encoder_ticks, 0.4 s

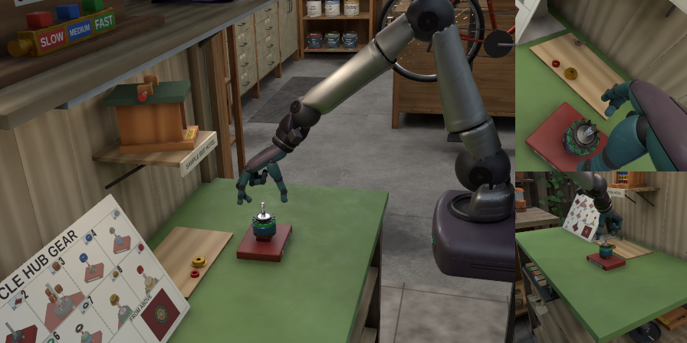R joints 6 22 4 107 45 24 -53, 562 54 133, -4 15 -99, 97 26 0, 82, tips 15 -6 124, 20 102 125, 5 81 124, -10 40 66, -21 39 60. Torso joints 672. Base. Camera 157 1264 770, 30 -87 -40, -95 -29 -7
2120,2296,2090,3261,2559,2324,1450,82,15,-6,124,20,102,125,5,81,124,-10,40,66,-21,39,60,672,0,0,2048

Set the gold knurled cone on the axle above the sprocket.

2116,2294,2086,3261,2556,2324,1457,96,15,-9,123,24,102,125,6,101,125,-10,40,66,-21,39,60,672,0,0,2048
